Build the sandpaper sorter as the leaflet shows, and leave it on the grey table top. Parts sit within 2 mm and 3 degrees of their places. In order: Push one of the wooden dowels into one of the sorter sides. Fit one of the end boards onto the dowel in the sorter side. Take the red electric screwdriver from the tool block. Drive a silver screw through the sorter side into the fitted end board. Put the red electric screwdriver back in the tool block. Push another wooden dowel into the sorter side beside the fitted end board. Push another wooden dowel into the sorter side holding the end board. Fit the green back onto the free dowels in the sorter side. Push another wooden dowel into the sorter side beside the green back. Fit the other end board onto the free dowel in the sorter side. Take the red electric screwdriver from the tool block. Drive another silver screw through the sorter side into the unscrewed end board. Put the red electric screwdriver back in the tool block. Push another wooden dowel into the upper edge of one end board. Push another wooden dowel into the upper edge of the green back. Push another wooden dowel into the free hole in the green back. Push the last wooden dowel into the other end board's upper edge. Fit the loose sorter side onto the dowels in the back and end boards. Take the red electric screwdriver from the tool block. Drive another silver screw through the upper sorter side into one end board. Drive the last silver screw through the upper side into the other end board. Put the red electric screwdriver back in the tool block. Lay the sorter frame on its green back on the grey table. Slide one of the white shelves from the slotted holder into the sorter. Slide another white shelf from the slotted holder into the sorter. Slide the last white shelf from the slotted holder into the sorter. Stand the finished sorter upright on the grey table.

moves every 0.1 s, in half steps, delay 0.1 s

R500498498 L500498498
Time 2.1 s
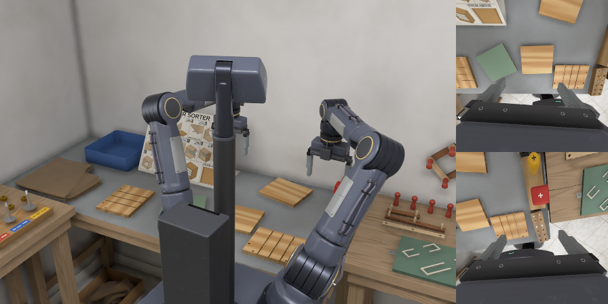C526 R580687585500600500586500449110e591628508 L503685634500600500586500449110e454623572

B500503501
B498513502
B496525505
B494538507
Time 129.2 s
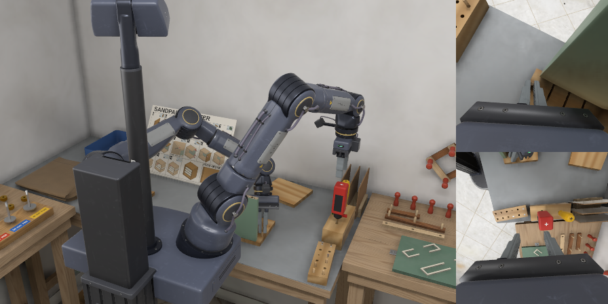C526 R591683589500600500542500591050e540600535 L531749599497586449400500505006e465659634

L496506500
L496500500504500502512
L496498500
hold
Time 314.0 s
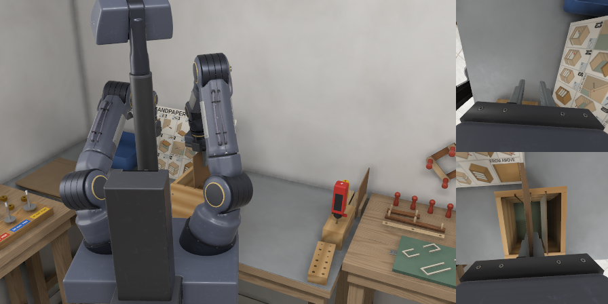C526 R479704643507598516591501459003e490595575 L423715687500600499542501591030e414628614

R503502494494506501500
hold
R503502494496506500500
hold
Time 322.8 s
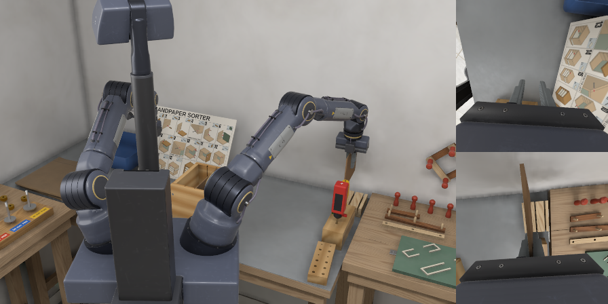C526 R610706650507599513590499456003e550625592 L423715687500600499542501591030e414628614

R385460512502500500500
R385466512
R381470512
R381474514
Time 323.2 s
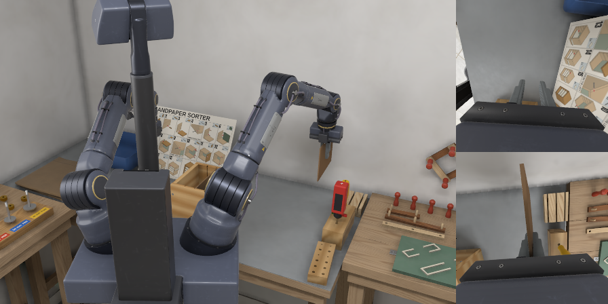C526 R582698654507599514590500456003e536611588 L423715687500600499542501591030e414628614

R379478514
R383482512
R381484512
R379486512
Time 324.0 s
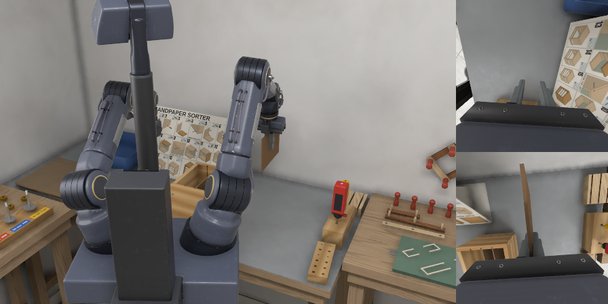C526 R534694659507599514590500457003e516600582 L423715687500600499542501591030e414628614

R378494510e444496507
R382494510
R378498508502500500500
R384498508
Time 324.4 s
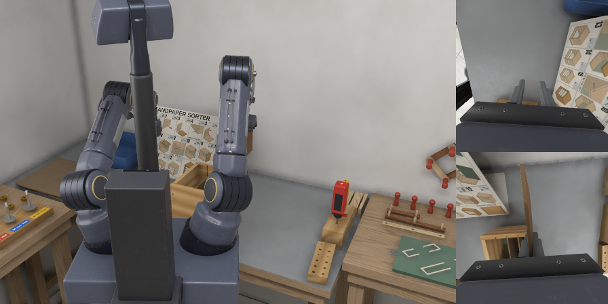C526 R508693662508599515590500457003e504599583 L423715687500600499542501591030e414628614

R382500506
R380500504
R382500502
R395502487
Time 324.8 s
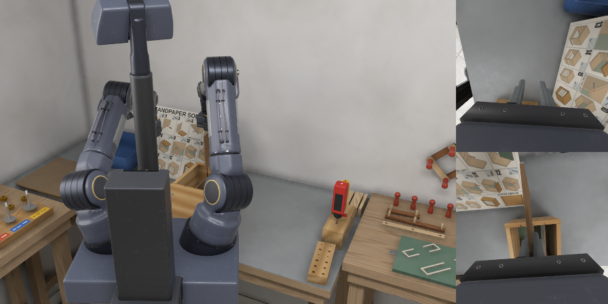C526 R480693663508599515590500457003e492601585 L423715687500600499542501591030e414628614

R409502468
R446500436
R481502417
R499518438
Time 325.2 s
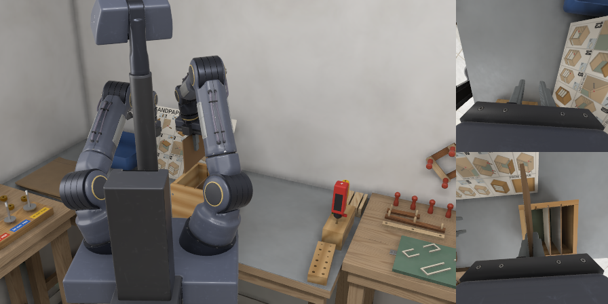C526 R469695650507599516590500457003e487597578 L423715687500600499542501591030e414628614

R502532472
R504524496
R502508500
hold
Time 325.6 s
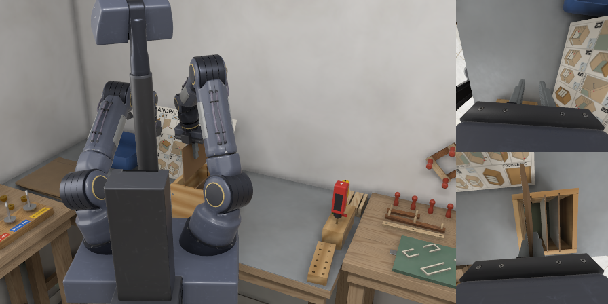C526 R470699649507599515590500457003e487597578 L423715687500600499542501591030e414628614

hold
hold
R500498498
hold
R502500498
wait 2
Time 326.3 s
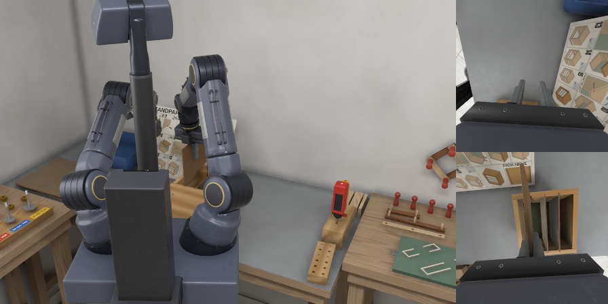C526 R470699648507599515590500457003e487597578 L423715687500600499542501591030e414628614

hold
R500504496502498500500
R501510494504498498500
R501512494
R500510498
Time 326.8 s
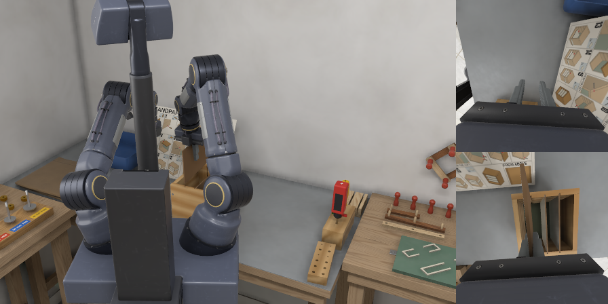C526 R470701648508598517591500458003e486598578 L423715687500600499542501591030e414628614

R502506498500498500500
R504502496
R504502496500496500500
R504500496
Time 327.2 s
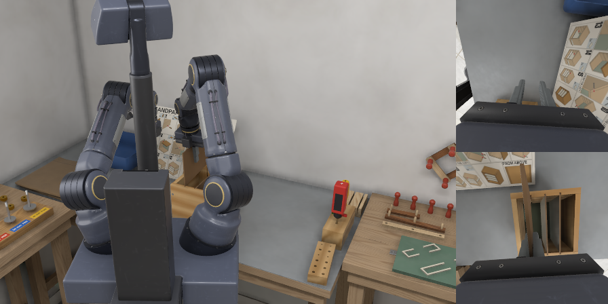C526 R470702648507598516591500459003e487598578 L423715687500600499542501591030e414628614

R504498496502496500500
R504498496502494498500
R501500494500496498500
R499502492498500498500
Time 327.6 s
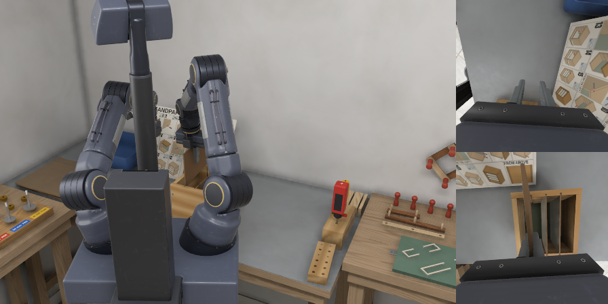C526 R470702648506598518592501461003e487597578 L423715687500600499542501591030e414628614

R497504492496502498500
R497504494496502500500
R500504496496502500500
R500502496496502500500
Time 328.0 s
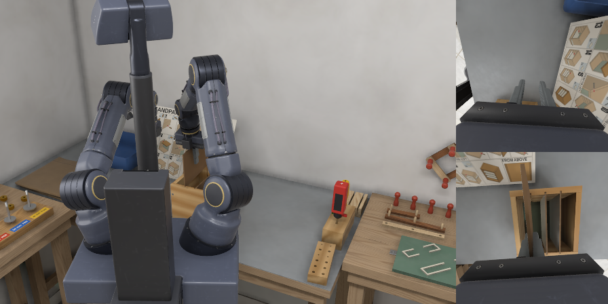C526 R470703647507599515591500459003e486598579 L423715687500600499542501591030e414628614

R500500496498502500500
R501500494498504502500
R501500494498504502500
R501498494498504500500
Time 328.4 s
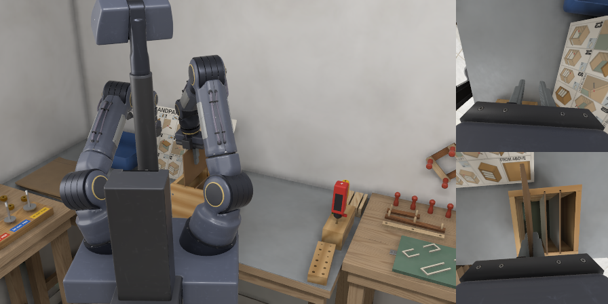C526 R470704647507599515590500457003e487598579 L423715687500600499542501591030e414628614

R501498494498504500500
hold
R502500496
R500500498498500500500
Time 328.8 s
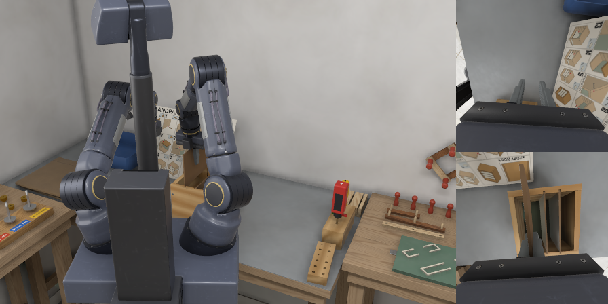C526 R470704647507599515590500457003e487598579 L423715687500600499542501591030e414628614

R500502498
R500504498498498500500
R500502498
hold
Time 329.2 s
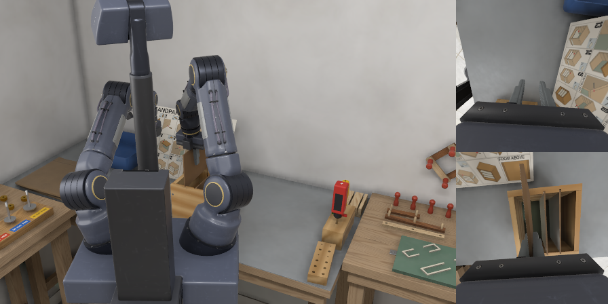C526 R470704647506599514591500458003e487599580 L423715687500600499542501591030e414628614

hold
R500526498 L466498499
R500554498 L434498500
R500572496 L424500500
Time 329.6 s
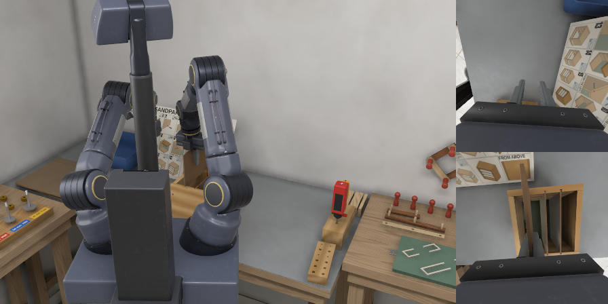C526 R471708647506599514591500458003e485601583 L418714687500600500542501591030e410627614

R500572496 L442500497
R502574496 L466498497
R499572494
R499566494
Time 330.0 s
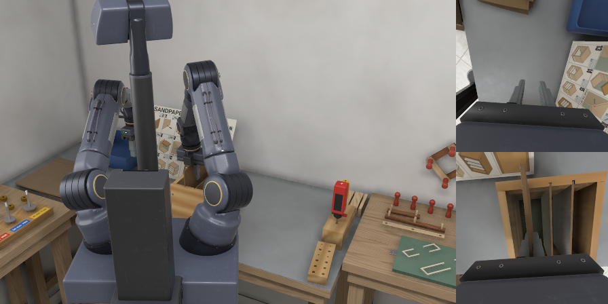C526 R471724647506599513591500458003e480607591 L408715687500600500542500591030e406626615

R499556494
R500544496
R500530496500502500515
R500514496
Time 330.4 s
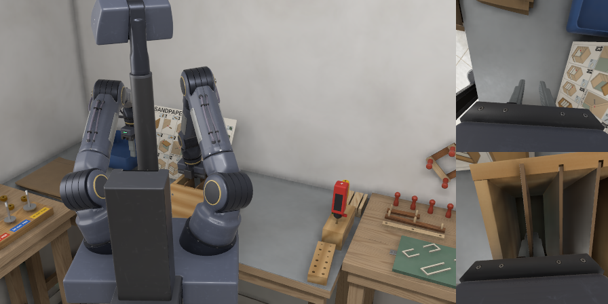C526 R470736647506599513591500458003e478613597 L408715687500600499542501591030e406626614

hold
R502500496502500498500
hold
R502498500502500500500
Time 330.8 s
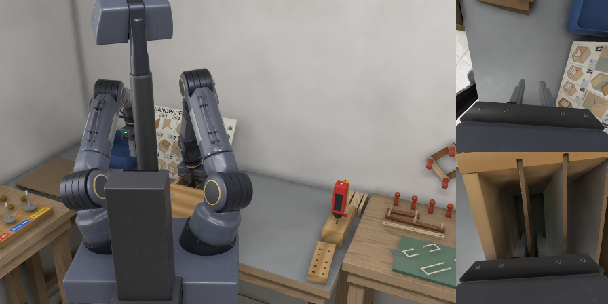C526 R470737646506599513590500457018e477613597 L408715687500600499542500591030e406626614

R500492500
R500466500
R500434500
R500412498
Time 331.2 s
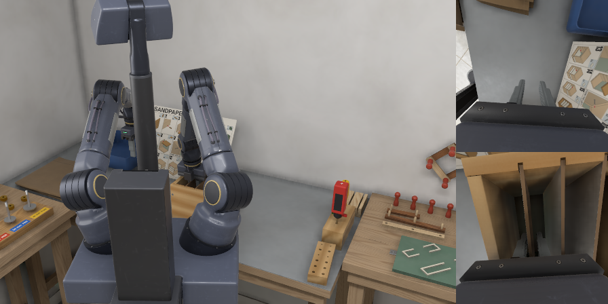C526 R470732647506599513590500457018e479609593 L408715687500600499542501591030e406626615

R498404498
R489418507494500503500
R477440516488500505511 L500498498
R462466527483500508500
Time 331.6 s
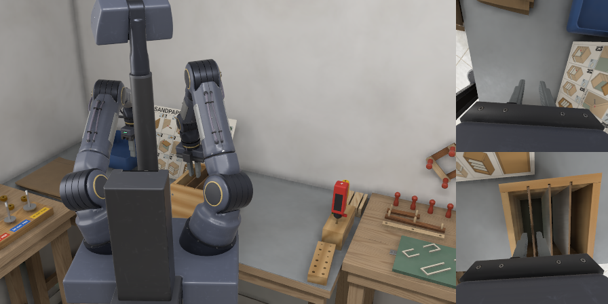C526 R468713649504599509590500457018e484603587 L408715687500600499542501591030e406627615

R451486534483500508500
R466510523488502505500
R485524509494502503500
R496520500498500502500
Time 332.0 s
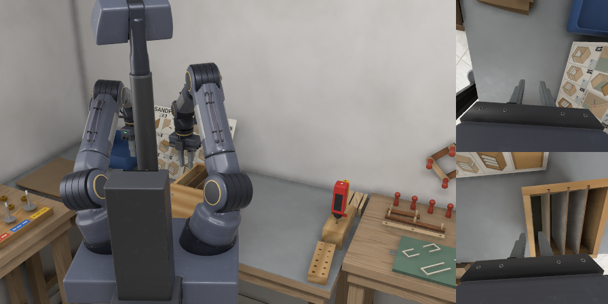C526 R461713654501600500590499457029e482609594 L408715687500600499542501591030e406626615

hold
hold
hold
hold
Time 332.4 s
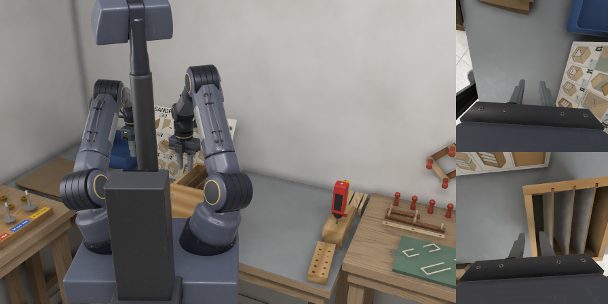C526 R460715654500600500590500457029e482609594 L408715687500600499542501591030e406626614

hold
R500524496
R499550494500498500500
R500568496
R500572498
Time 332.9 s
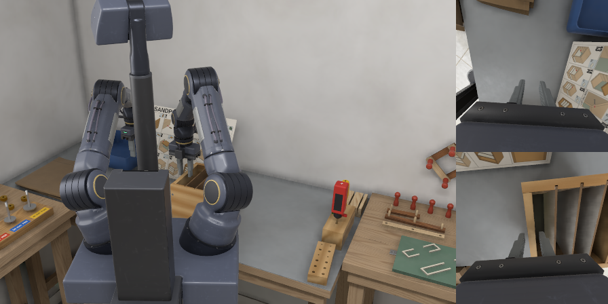C526 R460724654500600500591500458029e480613598 L408715687500600499542501591030e406626615

R502570498
R502560498
R502546496
R500530498
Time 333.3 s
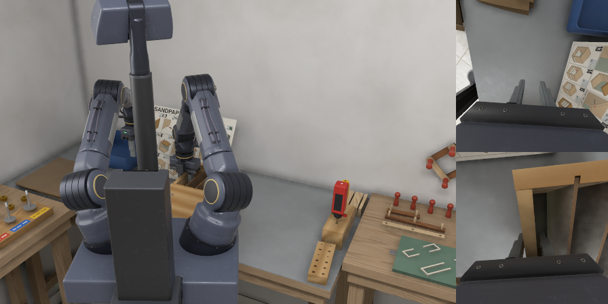C526 R460738653500600500591500458029e478620604 L408715687500600499542501591030e406626614

R500514498
hold
hold
R502498498500500500470
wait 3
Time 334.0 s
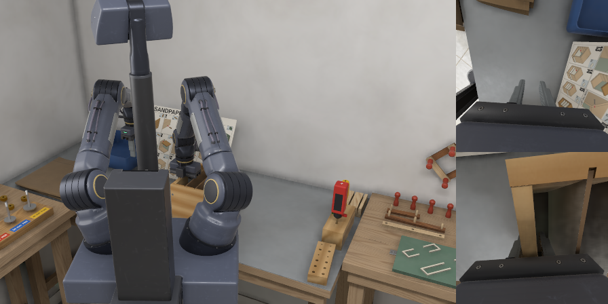C526 R460739653500600500591500458029e477621605 L408715687500600499542501591030e406626614

hold
hold
hold
hold
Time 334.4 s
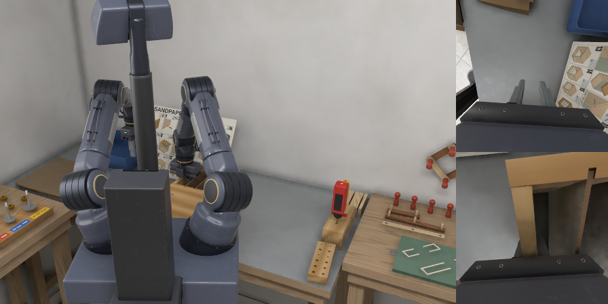C526 R460739654500600500591500458015e478621605 L408715687500600499542501591030e406626614

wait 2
R500476498502500502500
R500452498504500506500
R498428502510500517500
R498410498513500529500
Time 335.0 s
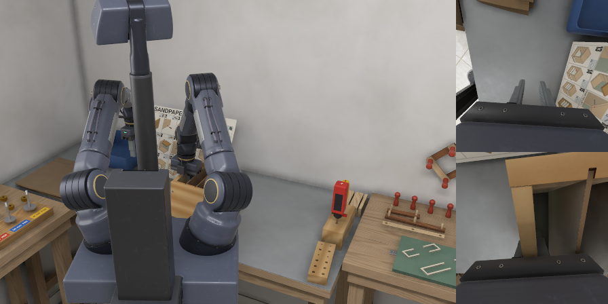C526 R459730654486599507590516459015e485615602 L408715687500600499542501591030e406626614

R498414498515500537500
R500428498515500537500
R502436498517500537500
R504436498517502539500
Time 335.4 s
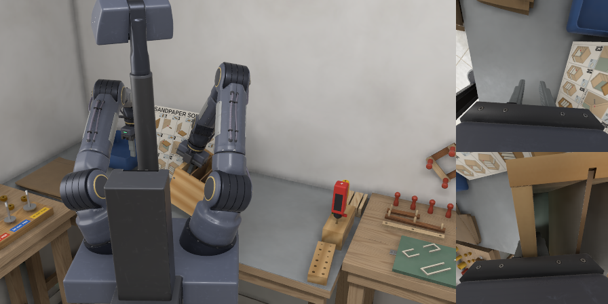C526 R459717654458589520581546463015e511608595 L408715687500600499542501591030e406626614

R507442493517502539500
R511446491517500539500e619530480
R519450488517498539500e614542476
R521454486517498539500e612556474
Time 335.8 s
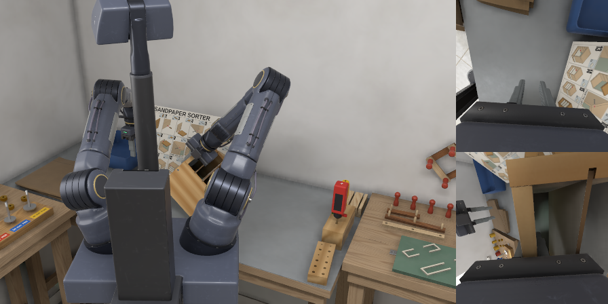C526 R461706653433566532560575472015e541615590 L408715687500600499542501591030e406626614

R527464484515500539500e612576470
R528470480516500541500e613600464
R536480479518500545500e611626458
R540488477520500544500e596638452
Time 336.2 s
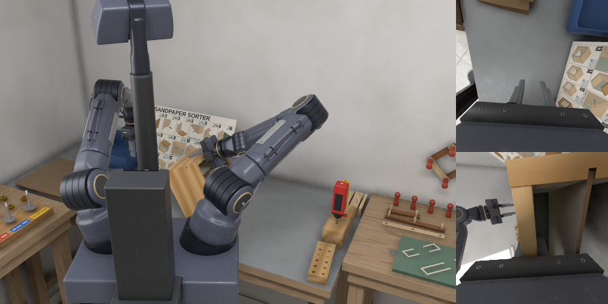C526 R468701650416537540534593485015e567638582 L408715687500600499542501591030e406626614

R540504478520500544500e576648451
R536516479520500542500e552644455
R525524484513500533500
R513526489508500519500
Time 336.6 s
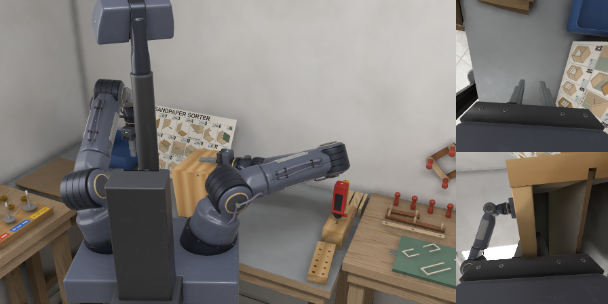C526 R477705647410505543504600498015e580668572 L408714687500600499542501591030e406626615

R503522494503500510500
R498518496
R498510496
hold
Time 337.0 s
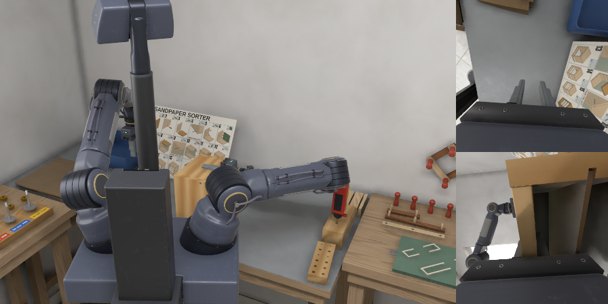C526 R477710646410500543500600500015e580675571 L408715687500600499542501591030e406626615

hold
hold
R496502498
R496506498500500500515
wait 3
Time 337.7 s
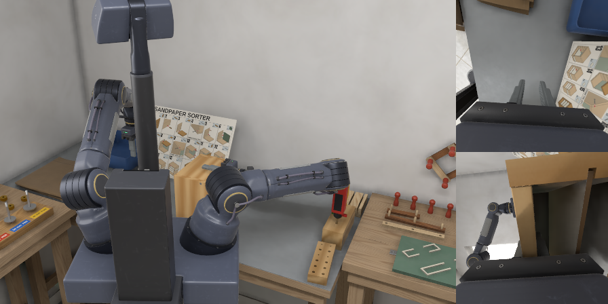C526 R478710646410500543500600500015e580675571 L408715687500600499542501591030e406626615

hold
hold
R502502498
R525500486
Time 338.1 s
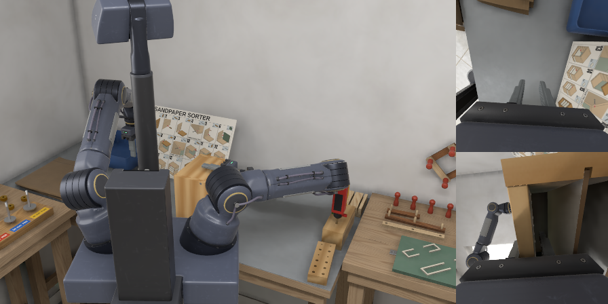C526 R477711646410500543500600500030e580676571 L408715687500600499542501591030e406626615

R554498471
R577496461
R585496457
R590498454
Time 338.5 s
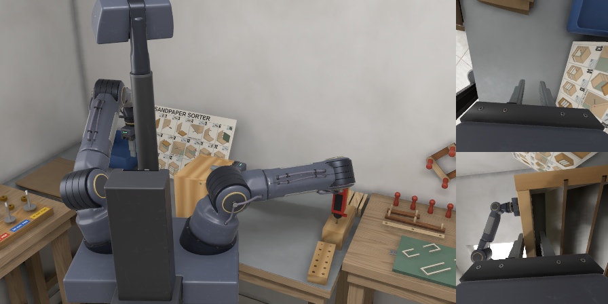C526 R490710640410500543500600500030e583667560 L408715687500600499542501591030e406626615

R590498454
R577498463
R554498471
R527500486
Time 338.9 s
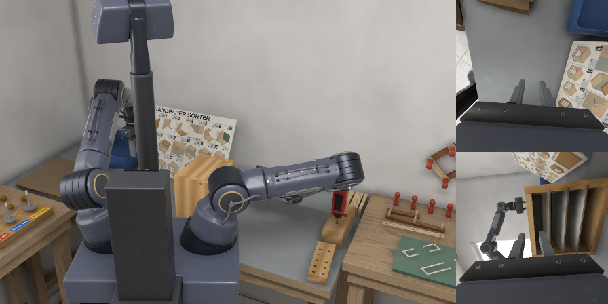C526 R508710632410500543500600500030e584659550 L408715687500600499542501591030e406626615

hold
R498498498
hold
hold
hold
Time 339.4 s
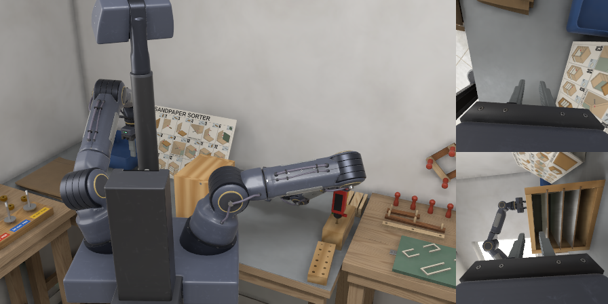C526 R510710630410500543500600500030e584659549 L408715687500600499542501591030e406626615

hold
R496498500
hold
hold
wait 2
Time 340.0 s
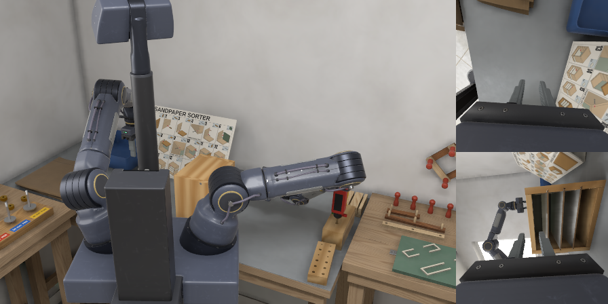C526 R510710631410500543500600500030e584659550 L408715687500600499542501591030e406626615

hold
hold
hold
hold
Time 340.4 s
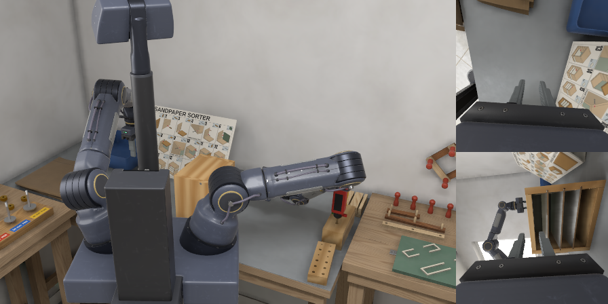C526 R510710631410500543500600500030e584659550 L408715687500600499542501591030e406626615

hold
